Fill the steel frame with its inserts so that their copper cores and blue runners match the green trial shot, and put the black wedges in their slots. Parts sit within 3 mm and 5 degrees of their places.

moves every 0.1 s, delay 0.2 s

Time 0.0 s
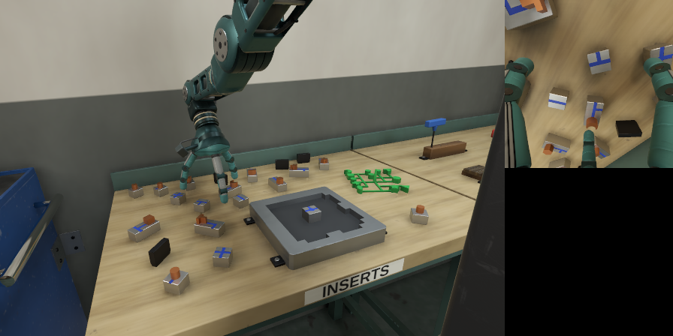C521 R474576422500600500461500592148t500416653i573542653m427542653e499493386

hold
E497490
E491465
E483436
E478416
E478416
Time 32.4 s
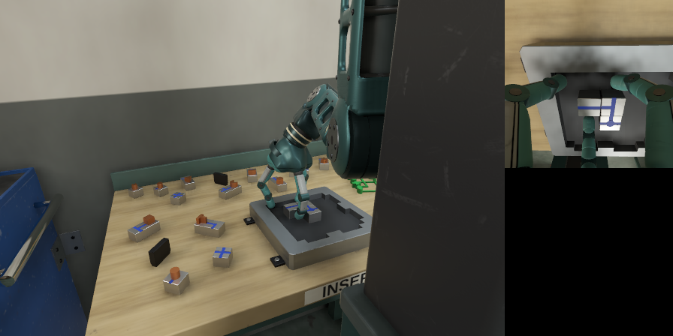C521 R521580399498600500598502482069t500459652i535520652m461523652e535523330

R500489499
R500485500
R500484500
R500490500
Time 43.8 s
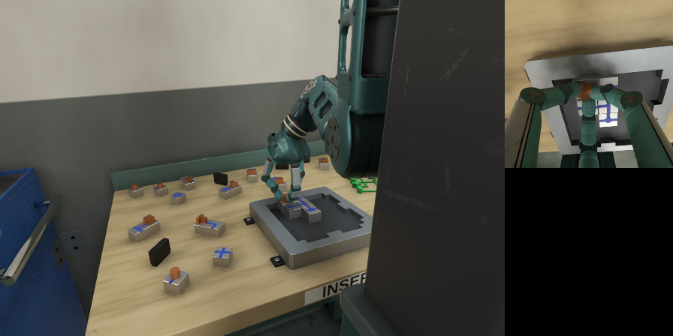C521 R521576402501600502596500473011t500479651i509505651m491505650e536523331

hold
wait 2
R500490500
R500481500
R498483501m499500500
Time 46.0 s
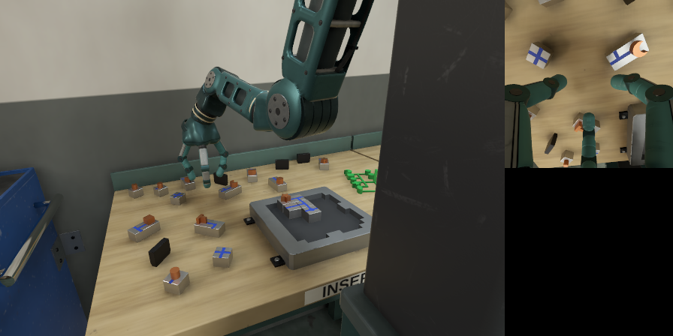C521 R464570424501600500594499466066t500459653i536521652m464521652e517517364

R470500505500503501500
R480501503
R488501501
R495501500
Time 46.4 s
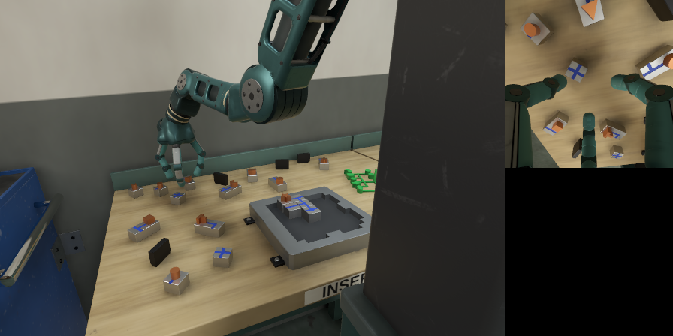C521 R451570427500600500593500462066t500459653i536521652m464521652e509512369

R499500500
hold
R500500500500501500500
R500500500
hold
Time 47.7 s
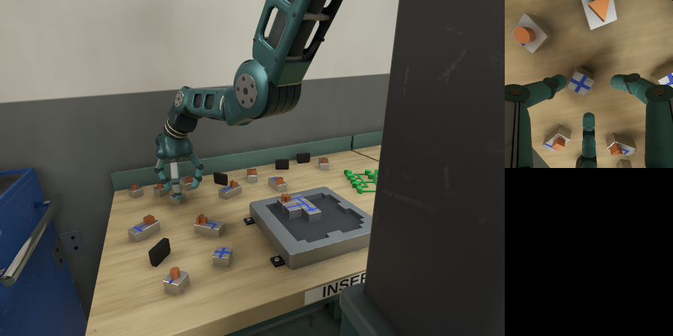C521 R450582427500600500592500461066t500459653i536521652m464521652e507511371

R500505500
R500502500
hold
hold
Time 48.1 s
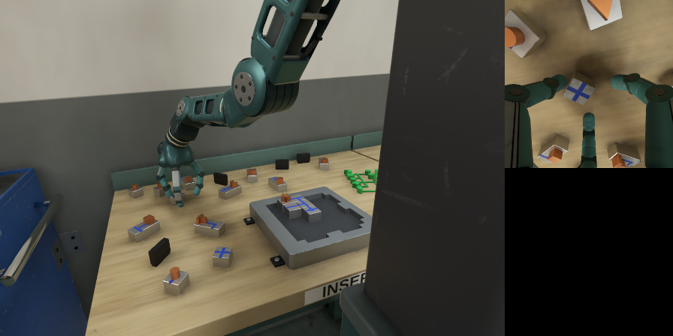C521 R450585427500600500592500461066t500459653i536521652m464521652e507510372

Rt500503500i498499500m502499500
Rt500505500i496498500m504498500
Rt500505500
Rt500505500i496498500m504498500
Rt500500499i496498500m504498500
Ri496498500m504498500
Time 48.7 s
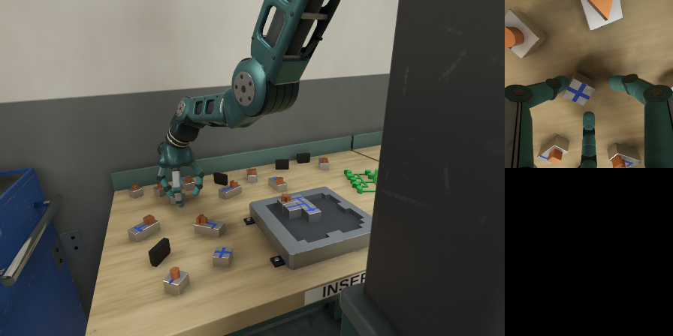C521 R450585427500600500592500461058t500463653i532519652m467519652e507510372

Rt500498500i496498500m504498500
Ri496498500m504498500
Ri496498500m504498500
Ri496498500m504498500
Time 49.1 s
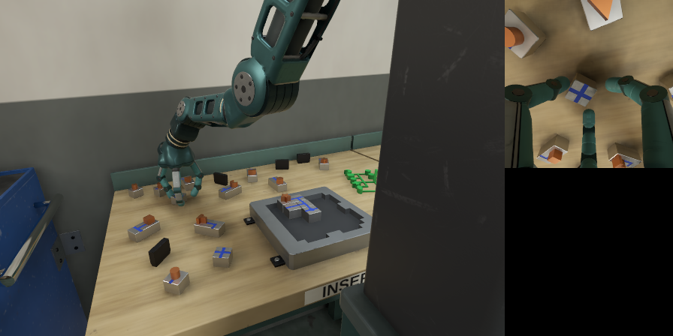C521 R450585427500600500592500461052t500462652i528516652m472516652e507510372

Ri496498500m504498500
Ri496498500m504498500
Ri496498500m504498500
Ri496498500m504498500
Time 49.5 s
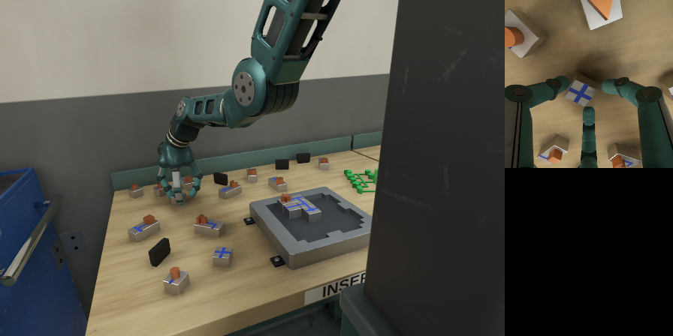C521 R450585427500600500592500461046t500462653i524514652m476514652e507510371

Ri496498500m504498500
Ri496498500m504498500
Ri496498500m504498500
Ri496498500m504498500
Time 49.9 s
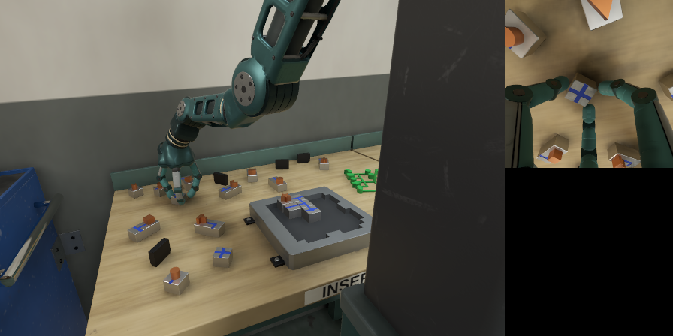C521 R450585427500600500592500461039t500462653i519511652m480511652e507510371

Ri499500500m504498500
Rt500503500i497498499m502499499
Rt500507498i493496496m506497496
Rt500511497i488493494m510494494
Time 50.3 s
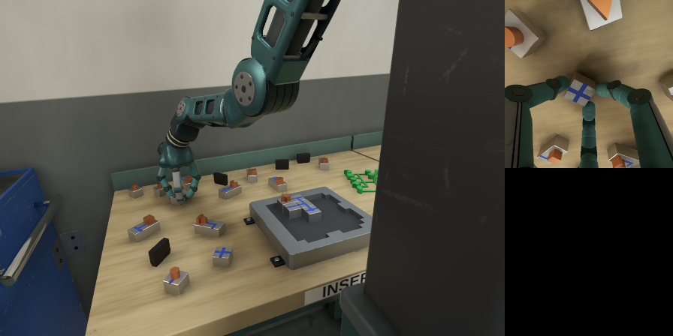C521 R450585427500600500592500461034t500462653i517510653m484509652e507510371

Rt500511497i488493494m511494494
Rt500512497m509495496
R500498500t500513496i492495495m506496497
R500486500t500513496i493496496m505497498
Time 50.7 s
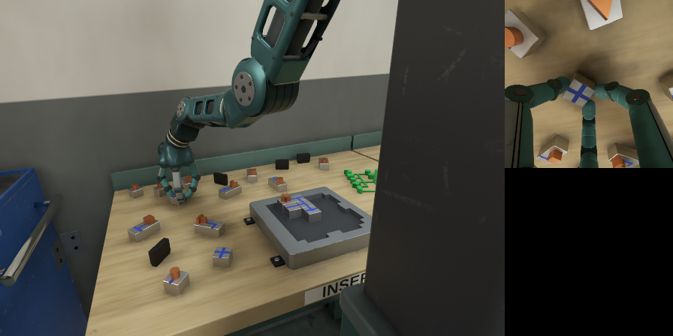C521 R450586427500600500592500461026t500463652i512507650m489507649e507510371

R500473500
R500467500
R500466499i494495497m504496498
R500466500i495495497m504496498
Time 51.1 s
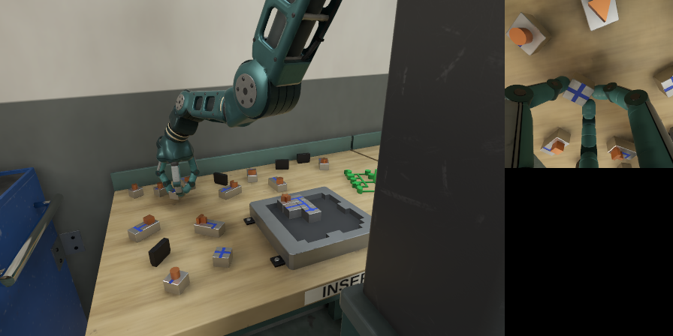C521 R450578427500600500592500461025t500463653i511507650m489506650e508512370

R500469500i495495497m504495498
R500481500500501500500i495495496m504495497
R500493500i495494496m504495497
Ri495494497m503495497
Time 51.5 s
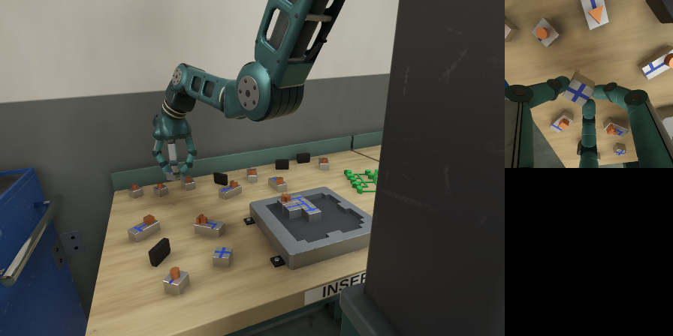C521 R450564427500600500592500461026t500463653i511507650m489506650e508512370

Ri495494497m503495498
Ri496494497m503494498 B499500500
Ri496494497m503494498 B492500500
Ri496493497m503494498 B479500500
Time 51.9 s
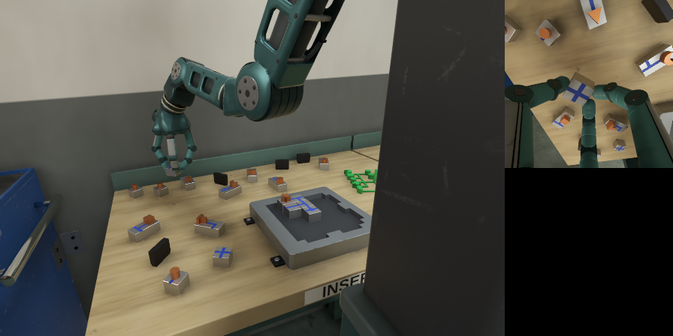C521 R450564427500600500592500461026t500463653i511507650m489507650e508512369

Ri496493497m502494498 B464500500
Ri496493497m502494498 B452500500
Rt500514496i496493497m502494498 B444500500
Ri496493497m502494498 B442500500
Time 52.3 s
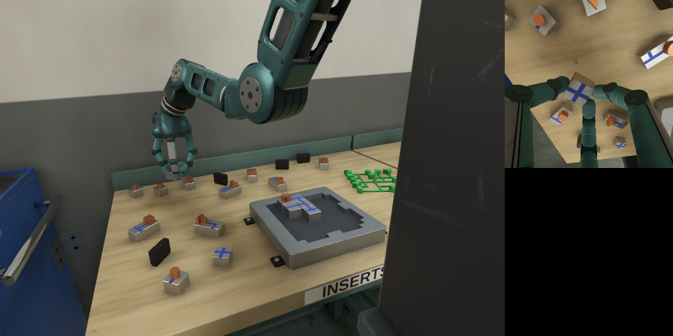C521 R453565418500600499592500461026t500463653i512507650m489507650e512512356

Ri497493497m502493498 B445500500
Ri497493497m501493498 B452500500
Ri497493497m501493498 B463500500
Ri497493497m501493498 B477500500
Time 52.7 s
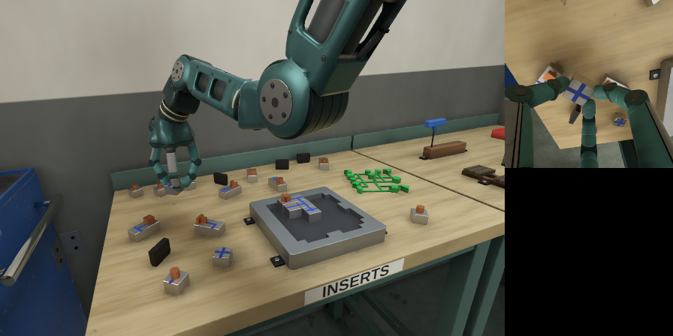C521 R460563392500600501592500461026t500463653i512507650m489507650e518512333

Ri497493497m501493498
Ri498493497m501493498
Ri498493497m501493498
Rt500514495i498493497m501493498
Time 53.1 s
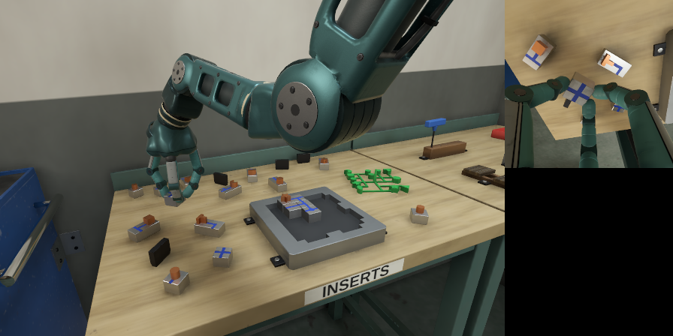C521 R462563384500600501592501461026t500463653i512507650m489507650e520512327

Ri498492498m501493498
Ri498492498m501493498
Ri498492498m501493498
Ri498492498m501493498
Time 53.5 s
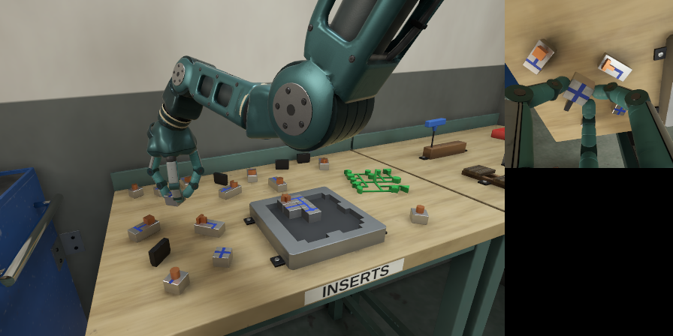C521 R461564385500600500592500461026t500464652i512507650m489507650e520512327

Ri498492497m501493498
Ri498492497m501493498
R502499500i498492497m501493498
R511499500500502500500i498492498m501493498
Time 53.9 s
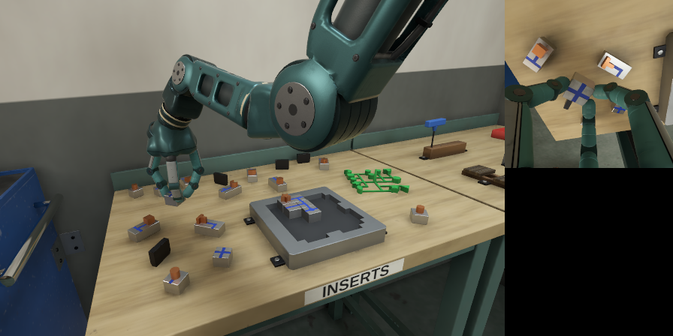C521 R461564385500600500592500461026t500463652i512507651m489507650e520512327

R524499501500506500500i498492498m501493498
R543499504500510500500i498492498m501493498
R558499506500513500500i498492497m501493498
R566500507500516500500i498492497m501493498
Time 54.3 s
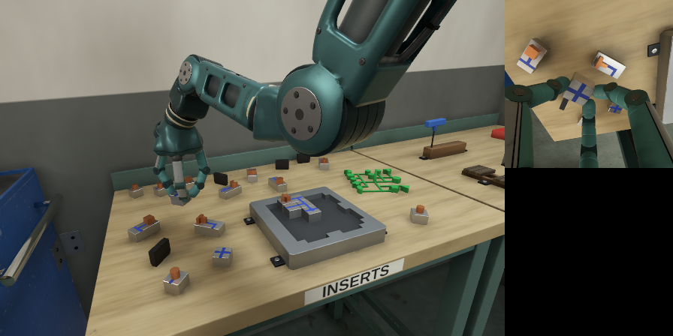C521 R469564385500600500589500455026t500463652i512507651m489507650e526515324

R568500507500518500500i498492497m501493498
R568500506500520500500i498492497m501493498
R568500506500521499500i498492497m501493498
R569500507499522499500i498492497m501493498
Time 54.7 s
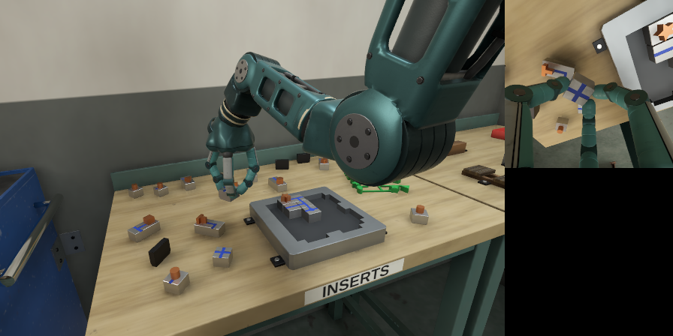C521 R497564387499600500575501434026t500463652i512507651m489507650e539520315

R568500507499522499500i498492498m501493498
R565503507500521499500i498492498m501493498
R558507506500519499500i498492498m501493498
R538513504500513499500i498492497m501493498
